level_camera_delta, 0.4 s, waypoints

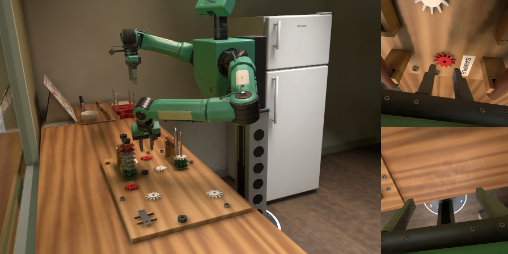R -296 270 1703, 0 100 0, -32 0 95, 110. L -201 494 1332, -9 89 44, -97 2 -24, 31. Base. Camera 580, -1 30 96, 100 4 0

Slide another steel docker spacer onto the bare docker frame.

R500500500 L488521594500503500500 B500500500
